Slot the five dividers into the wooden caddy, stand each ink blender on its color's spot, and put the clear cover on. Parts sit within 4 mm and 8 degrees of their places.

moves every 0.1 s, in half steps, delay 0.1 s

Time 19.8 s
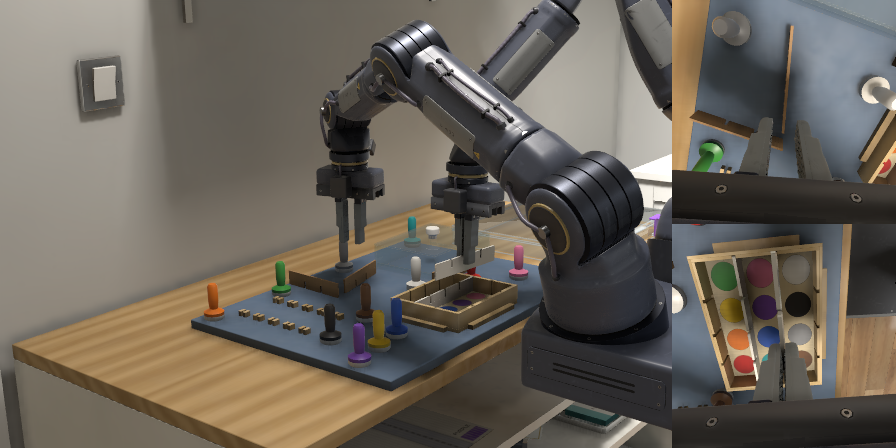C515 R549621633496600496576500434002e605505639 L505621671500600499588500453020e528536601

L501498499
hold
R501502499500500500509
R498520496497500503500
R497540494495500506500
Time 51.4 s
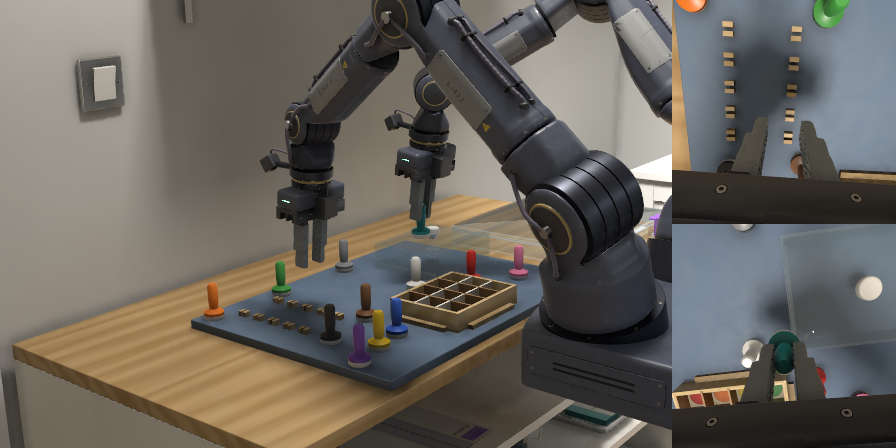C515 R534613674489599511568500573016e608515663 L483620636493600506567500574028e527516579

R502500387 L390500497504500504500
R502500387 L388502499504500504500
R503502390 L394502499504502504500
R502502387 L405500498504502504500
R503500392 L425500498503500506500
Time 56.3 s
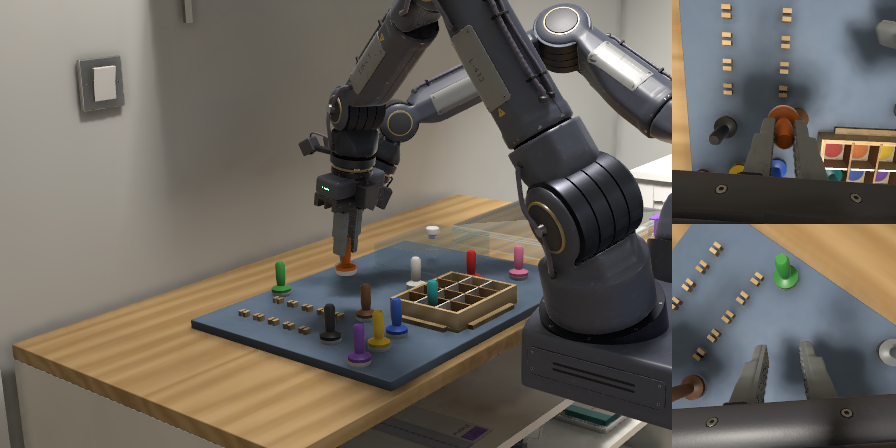C515 R495620663453588491494507600028e596536674 L504613627489599511568500573016e537505568

R414498495503466517500 L610502538
R413498493502464518500 L607502544
R425498489502464518500 L592500540
R439498492503468517500 L576500533
R467498494503480511500 L544500517
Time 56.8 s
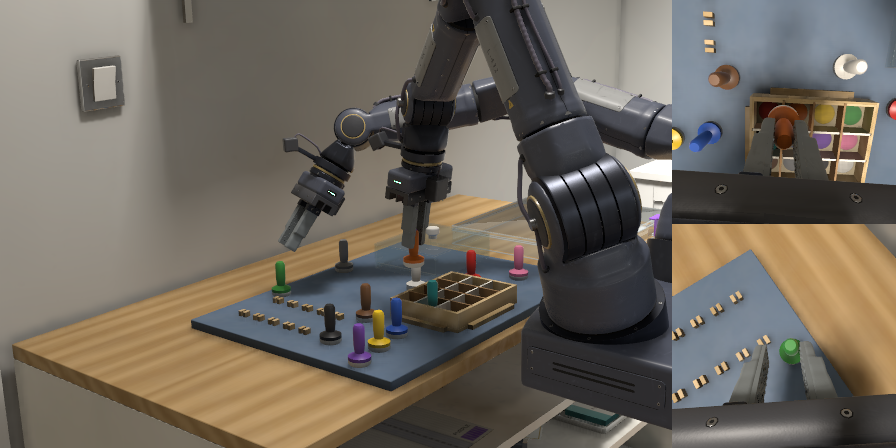C515 R474620662446581476462502593028e584557673 L530614637489599510568500573016e550502575

R489498495 L519500507
hold
R501498499
hold
hold
L499498499
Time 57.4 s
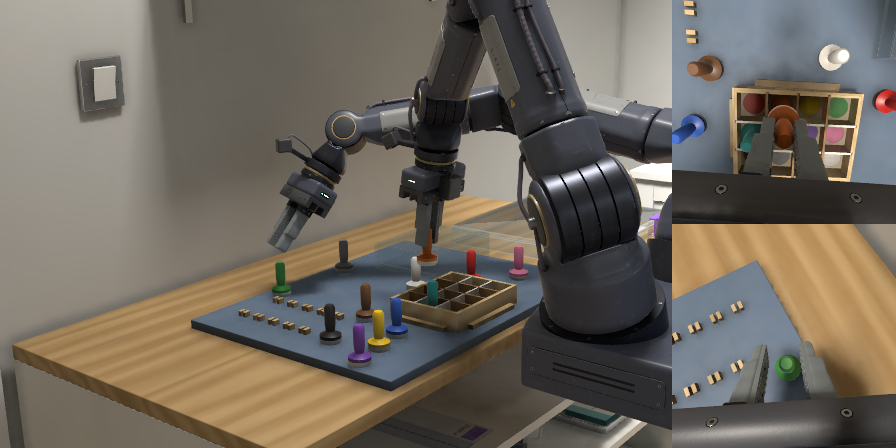C515 R471620662445579473457500590028e580562671 L534614639489599510568500573016e552502577

hold
hold
L501500499
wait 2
R501524499 L501536499
R503550500 L501572499
R501556501 L501580499
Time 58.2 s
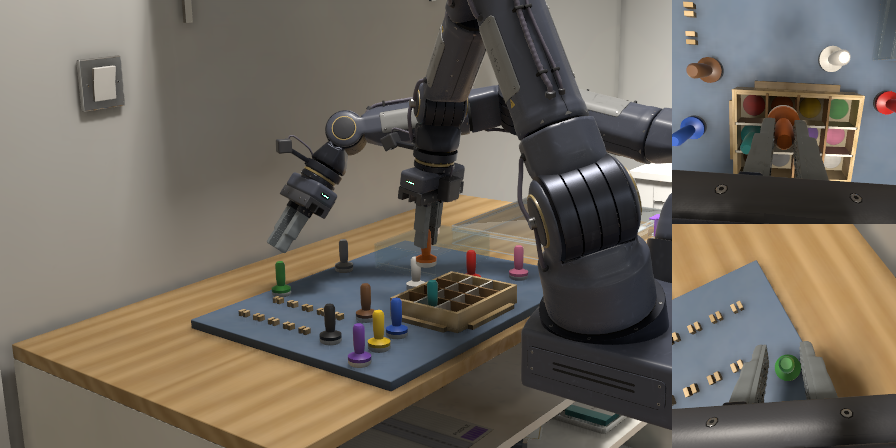C515 R471621662445579474457500590028e580563671 L533616639489599511568500573016e552503579

R501542501 L501564499
R503528497 L501542499
R503518497 L501524499
hold
L501502499
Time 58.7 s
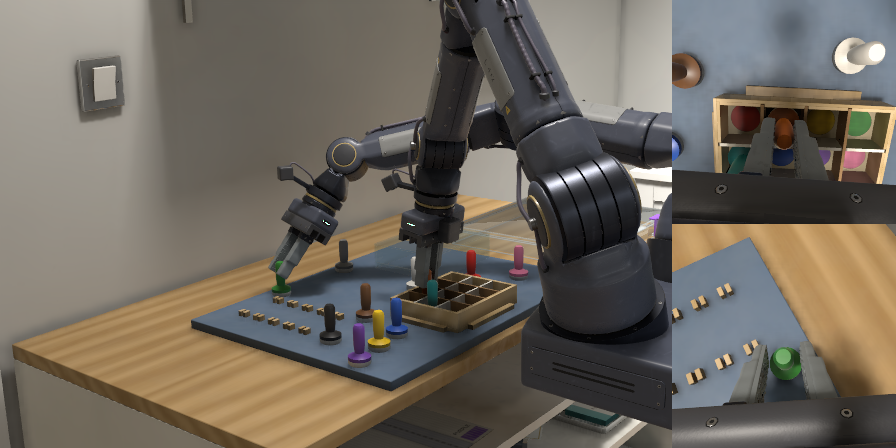C515 R471632662445579473457500590028e579569672 L533632639489599510568500573016e550509589

R501498501
R503498500500500500484 L501502499500500500512
R501498499
hold
hold
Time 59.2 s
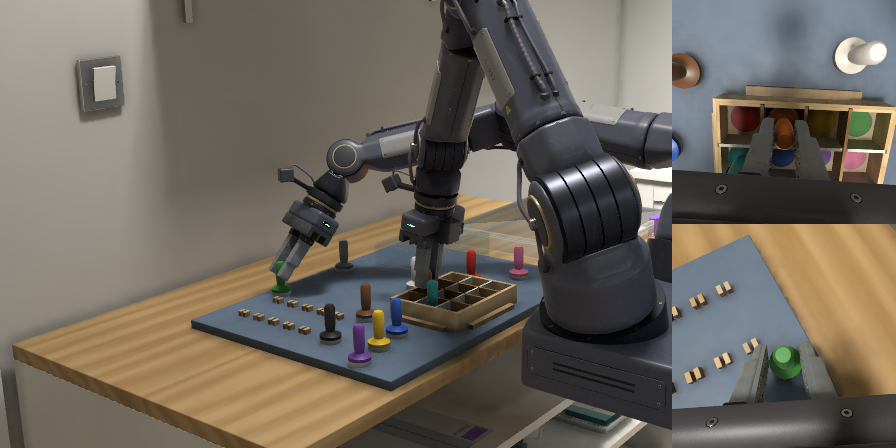C515 R471633662445579474457500590024e580569672 L533632639489599510568500573024e550510589

hold
hold
R504478498500500500494 L501474499
R511444497 L501432496
R530420495 L492420476
R554418493e553434537 L476450444497502497500
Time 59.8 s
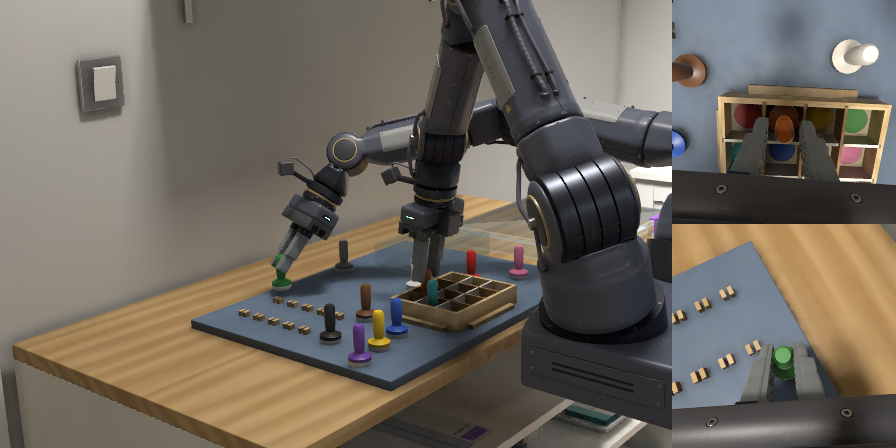C515 R471627662445579473457500590016e581565672 L533626639489599510568500573028e551506585

R576432492 L462482423494500495500
R595454490 L457498415493500493500
R607474488 L458504411494500495500
R611488487 L459504409494500495500
R610496486 L459504412494500495500
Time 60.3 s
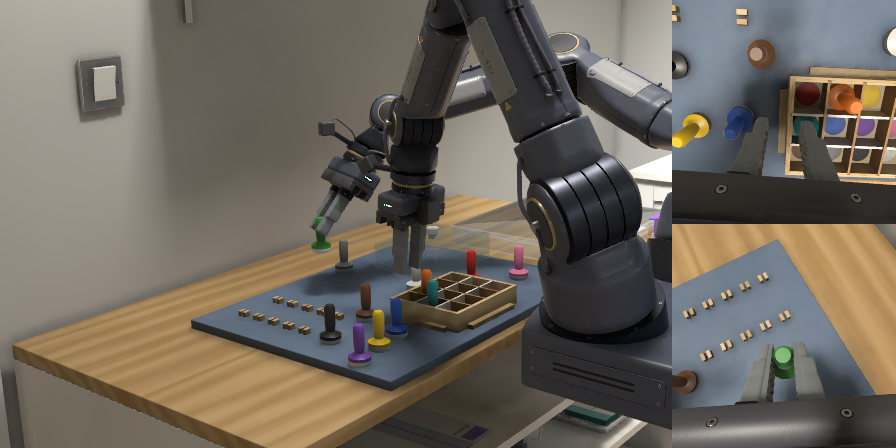C515 R492612660444579474457499590016e600546683 L524620620494600507568499573028e544501568

R611500487 L459504412494500495500
R611502487 L461504416493500496500
R611504487 L467502427493500496500
R611504487e588470506 L477502448494500495500
R609502487 L491500478
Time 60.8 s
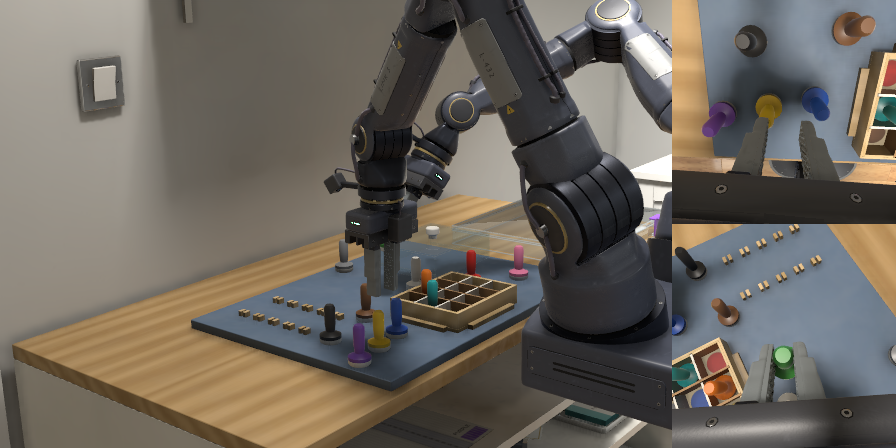C515 R521612657445579474457500590016e623533687 L514621598499600501568500573028e539501555

R602504489
R587502489
R562502493
R530500495
hold
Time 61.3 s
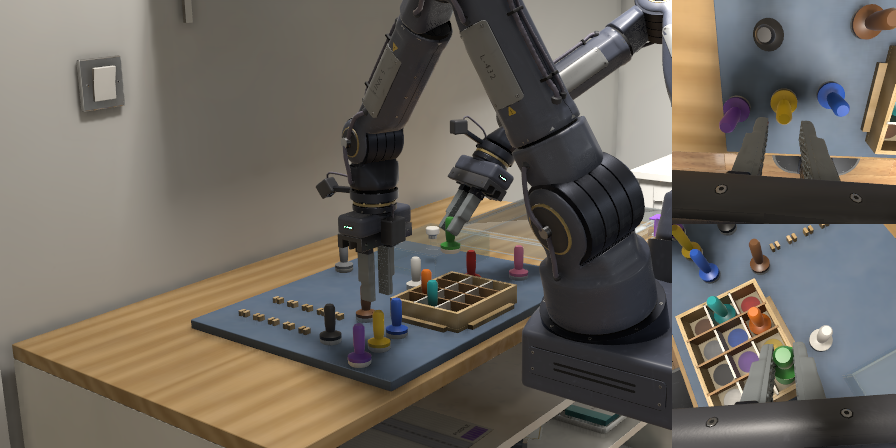C515 R545613654445579474457500590016e643526685 L512621596500600500568500573028e538501554

hold
hold
hold
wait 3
R499536499 L501522499
R499572499 L503546497
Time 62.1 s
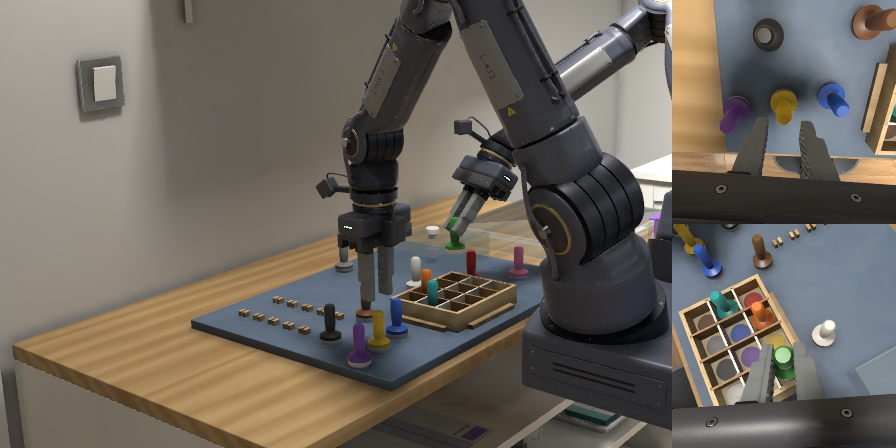C515 R546614654445579473457500590016e643526685 L512621596500600500568500573028e538501554

R500576497 L501550499
R501560499 L501540499
R504540498 L501528499
R501524499 L501518499
R501510499 L501508499
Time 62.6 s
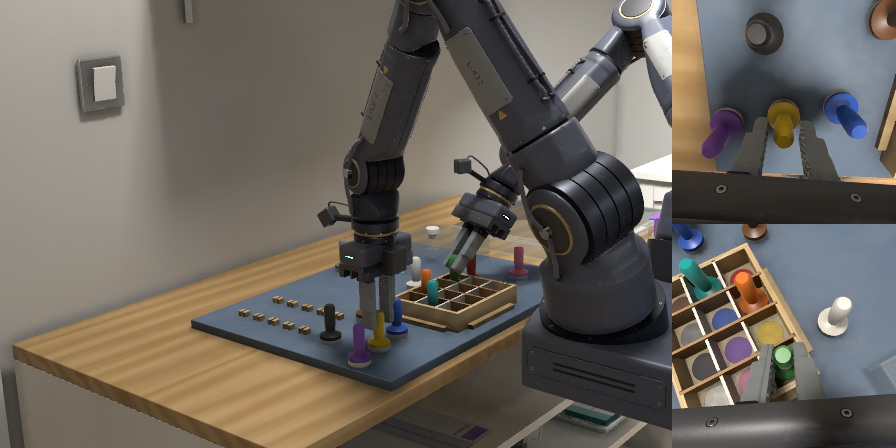C515 R546630654445579473456500590016e634532688 L512632596500600500568500573028e533505562

hold
hold
R501500499500500500512 L501500499500500500484
hold
hold
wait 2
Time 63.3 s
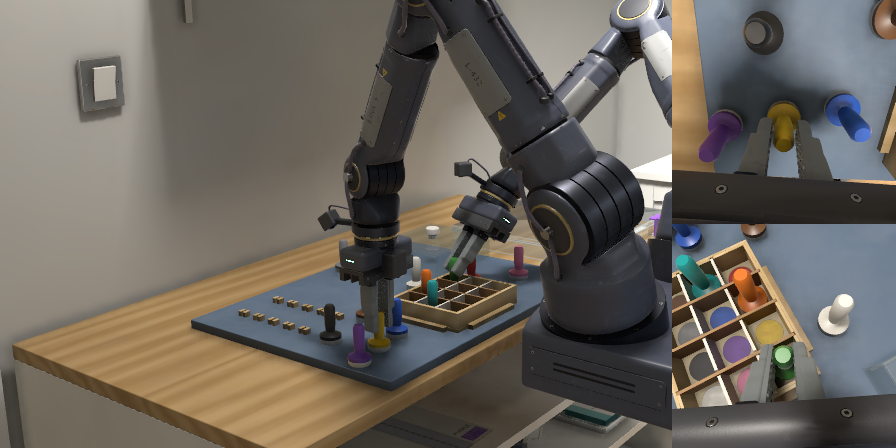C515 R545631654444579473456500590016e633532688 L513633595500600500568500573017e532506563

hold
R504492501 L501492499500500500494
R519462509 L501460499
R536434520500502497500 L503428503
R547442528505506486500 L513412521
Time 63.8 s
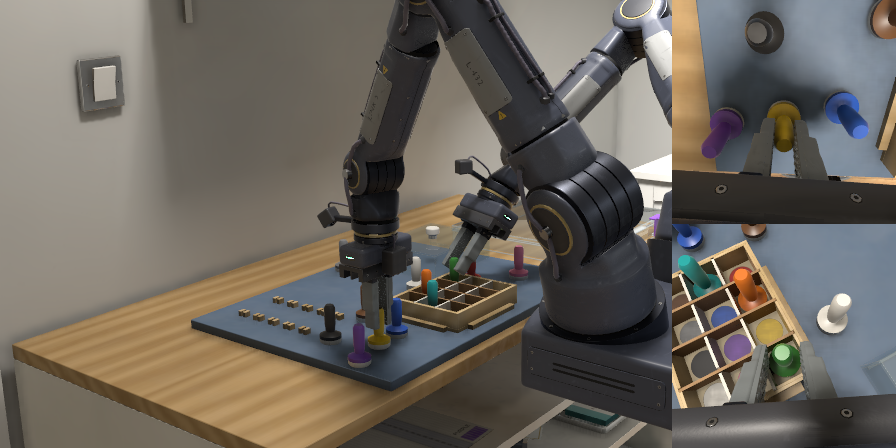C515 R547628655445579473457500590028e637532688 L512630595500600500568500573016e534505561

R550472531509510473500 L525418540
R550488534510514466500 L536442564
R553494534510516466500e499460466 L545466581500500500500
R556498534510516466500 L551486589
R558500535510516466500 L554496592
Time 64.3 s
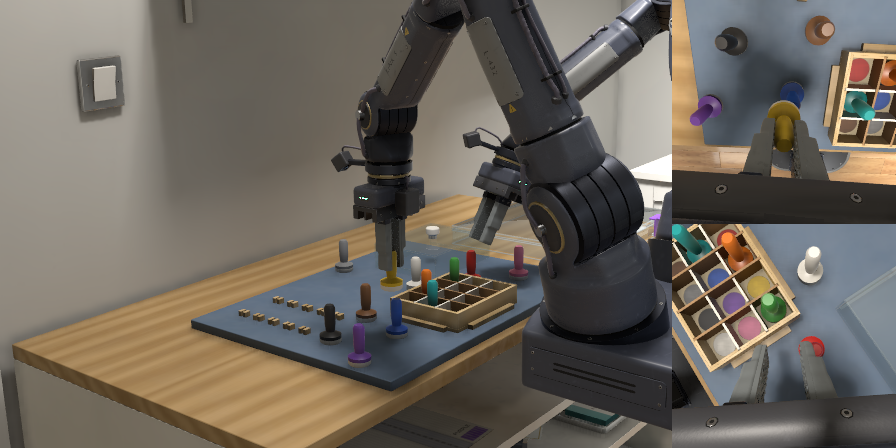C515 R560620664462591484466502594028e645520680 L519613608500600500568500573016e543500557

R556502534510516466500 L552504590
R556502534512516464500 L552504593
R552502530512516464500 L552504590
R542502523510514469500 L551504586
R524502512508508480500 L545502578
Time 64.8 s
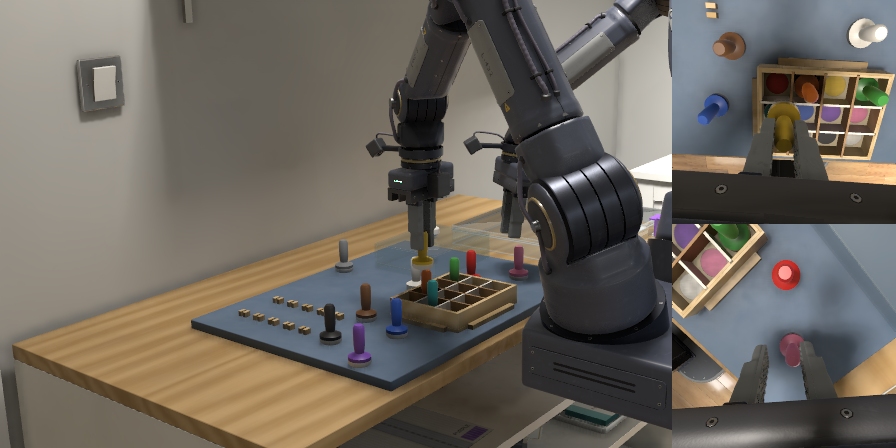C515 R574621673491600497481501598028e642514674 L533613633500600500568500573016e546503575

R510500504 L537502563
R501498499 L521500533
R500498497500500500500 L507500510
hold
hold
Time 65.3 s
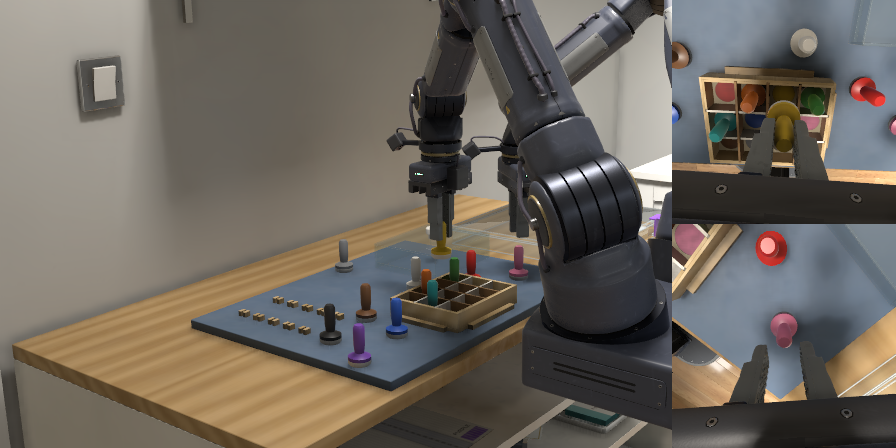C515 R578621675500600500485500599028e639514674 L541614647500600500568500573016e550507585

hold
hold
L500498494
hold
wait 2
R501522499 L500536497
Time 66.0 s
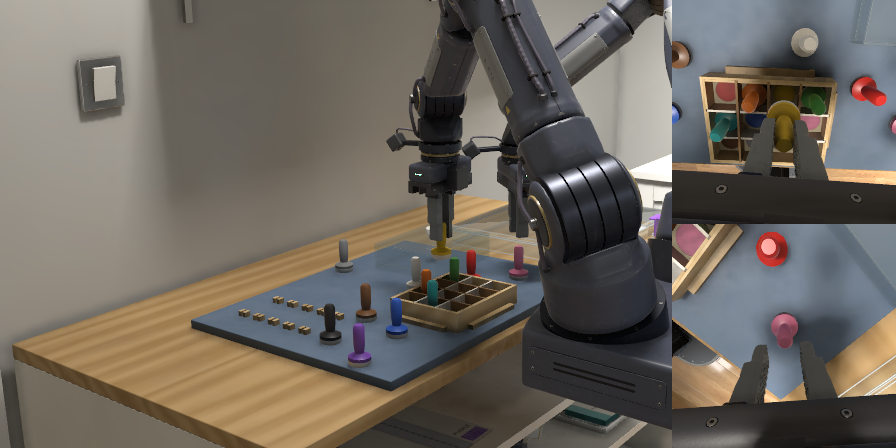C515 R577621675500600500485500599028e639514674 L541614646500600500568500573016e550507585

R501544499 L500572497
R500550500 L499580499
R500540500 L499560499
R503528497 L500540497
R501518496 L501524496
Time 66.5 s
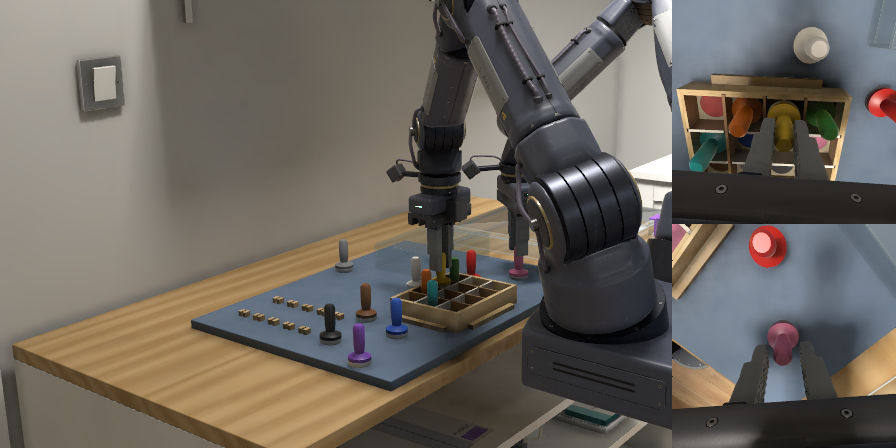C515 R578630675500600500485500599028e635518678 L540628647500600500568500573016e548513593

R500508497 L501510496
hold
hold
R500498497500500500484 L500498500500500500512
hold
hold
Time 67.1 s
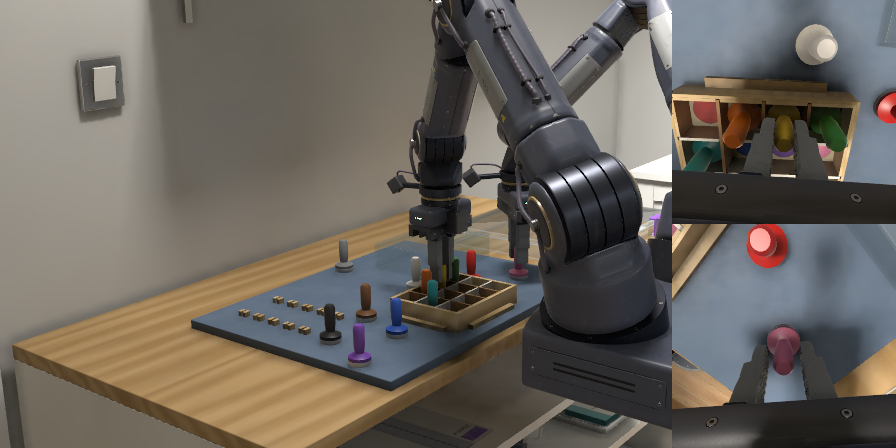C515 R578633675500600500485500599028e633519679 L540632646500600500568500573016e548515594

hold
hold
hold
R500492497 L500492497
R497462494500500500494 L498456496
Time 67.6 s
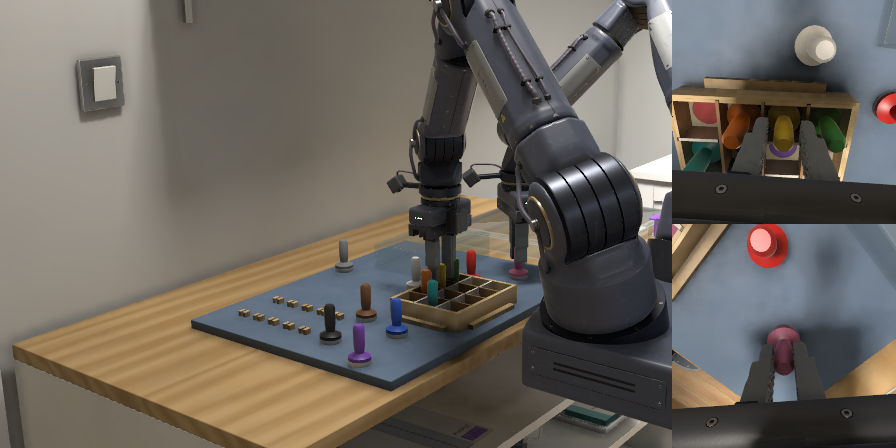C515 R578633675500600500485500599016e633519679 L540632646500600500568500573028e548515594

R491432486e526474478 L490420496
R479420469e516472474 L462430491
R463432454e495480476 L430472486
R447448442e473488482 L408498484
R443466432e456498489 L408506484
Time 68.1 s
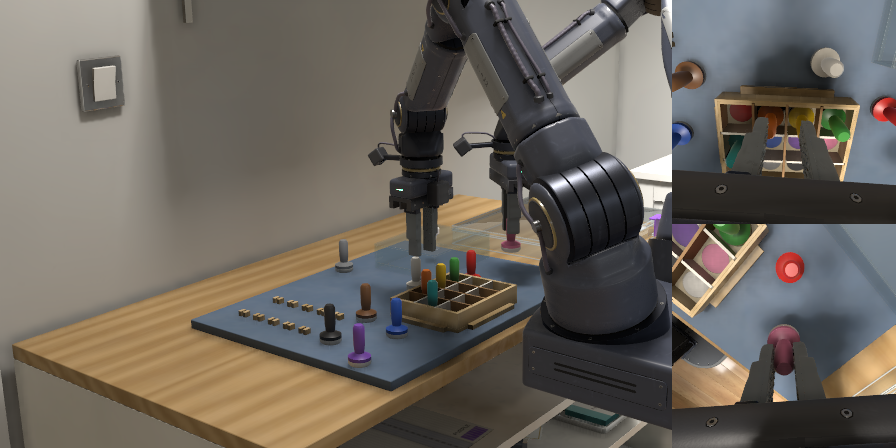C515 R572617668500600500485500599016e636514673 L530620645500600500568500573028e545510587

R441480428e443504493 L420506485
R443492427e438510493 L437506488
R449498435 L463502493
R459502447
R477500470
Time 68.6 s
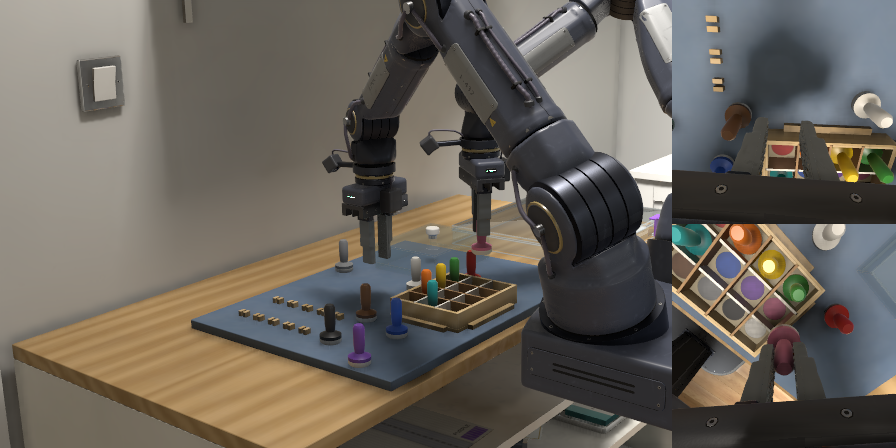C515 R557614650500600500485500599016e622514670 L513621642500600500568500573028e536514585

hold
hold
hold
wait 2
L503500500
hold
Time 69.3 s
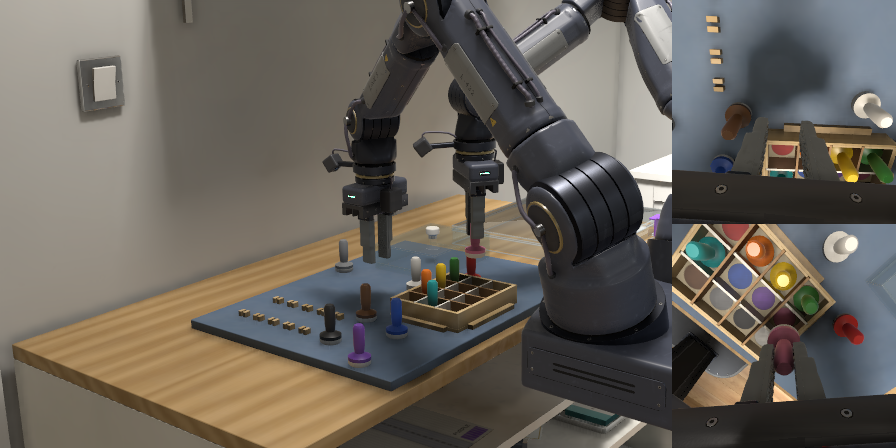C515 R555614648500600500485500599016e619515669 L514621642500600500568500573028e536514585

hold
hold
R501536499 L491500469
R500572500 L480502440
R500580497 L472504427
R500562497 L477506434
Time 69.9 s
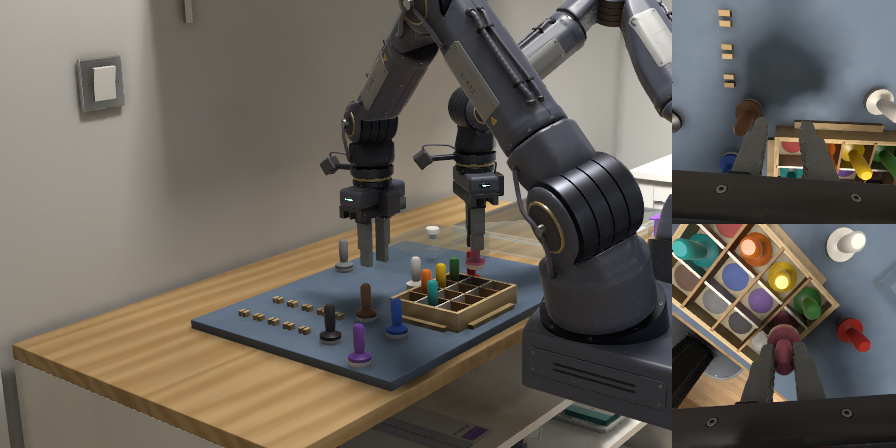C515 R555621648500600500485500599016e615518671 L512622637500600500568500573028e535512581

R503542497 L487520458
R503526500 L495536482
L501542496
L503538500
R501500499 L501530499
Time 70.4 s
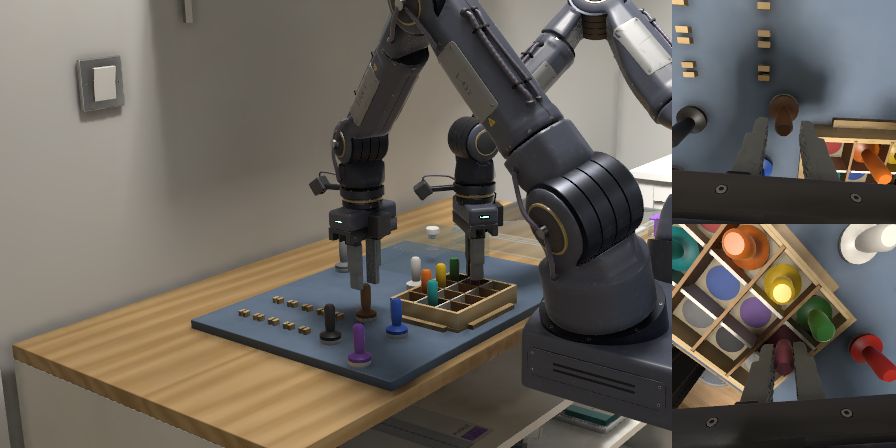C515 R555632648500600500485500599016e609522672 L508628627500600500568500573028e532513579

L501520499
L501508499
hold
hold
R501500499500500500512 L501498499500500500484
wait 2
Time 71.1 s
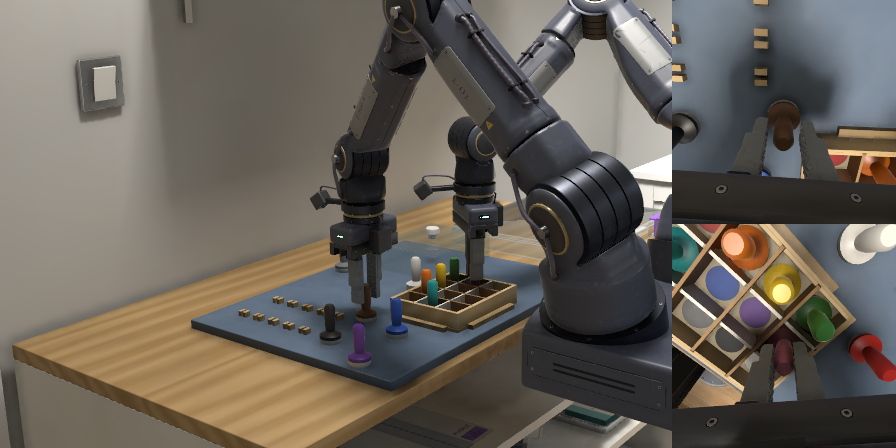C515 R555632648500600500485500599016e609522672 L508633627500600500568500573028e531515581

hold
hold
hold
R501474499 L504480498501500501494
R501432499e534476496 L511446497
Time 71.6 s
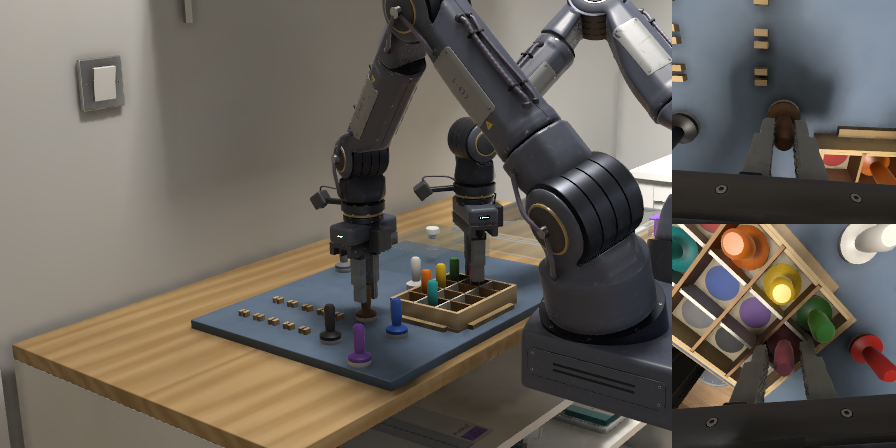C515 R555632648500600500485500599028e609522672 L508633627500600500568500573016e531515581

R498422514 L525424491500500500500
R489450544 L546422486
R472484564 L565438481
R460502569 L579458478
R442506555 L588474473
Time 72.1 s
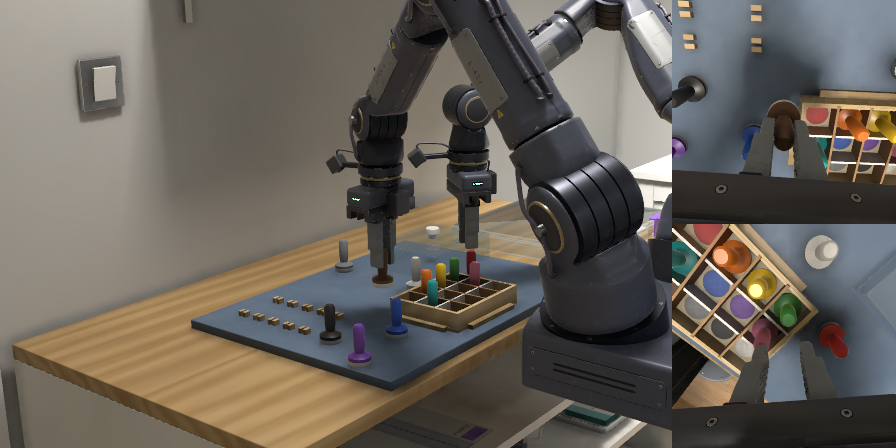C515 R552619656500600500485500599028e616519673 L517617625500600501568500573016e539505571

R426506529 L594486470
R424504505 L584496472
R430504492 L573500475
R452502490 L555502483
R479500494
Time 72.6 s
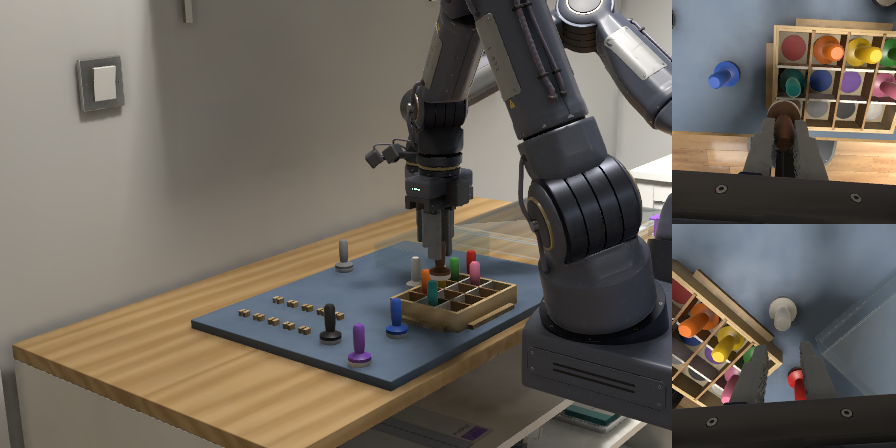C515 R534621663501600500485500599028e603528674 L539614618500600500568500573016e549499564

L507500498
R501500499
hold
hold
R501520499 L501536499
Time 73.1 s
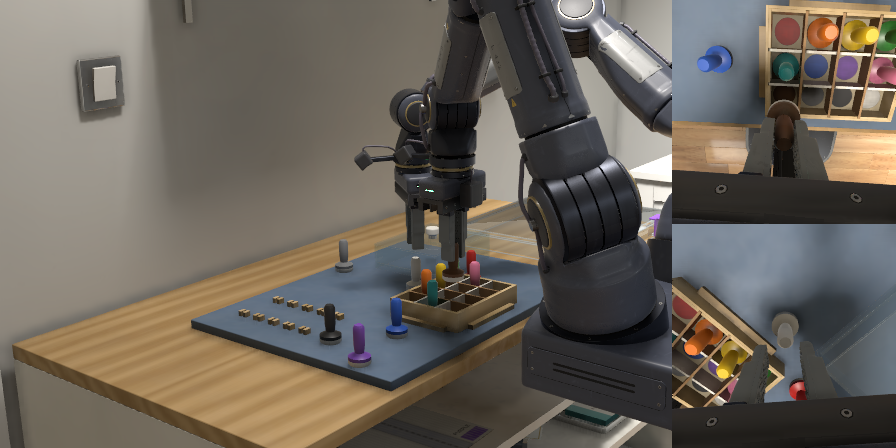C515 R531621662500600500485500599028e601529673 L543614618500600500568500573016e550498564

R500542500e486526512 L500572500
R501550501 L500578500
R500542500 L501562499
R503528497 L504540498
R501518499 L501524499
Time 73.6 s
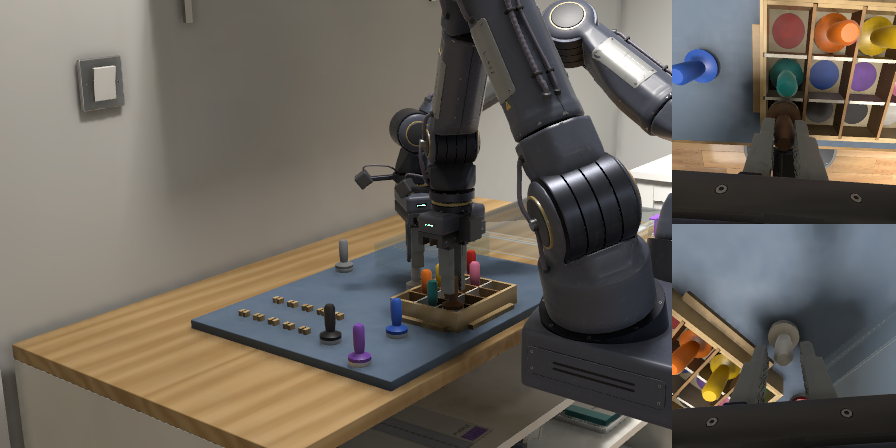C515 R531631663500600500485500599028e598534675 L542629618500600500568500573016e548503576

L501510499
hold
hold
R501498499500500500484 L501502499500500500512
hold
hold
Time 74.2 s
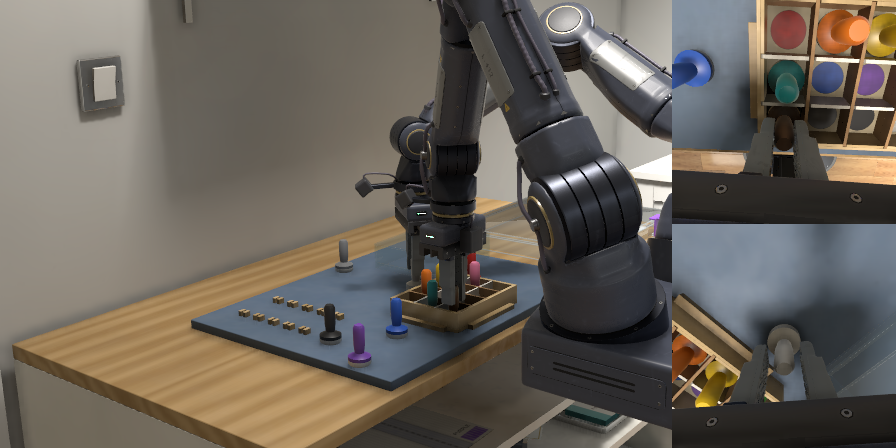C515 R531633663500600500485500599028e598535675 L543632618500600500568500573016e547505579

R501500499
hold
hold
R501500499500500500494
L501500499
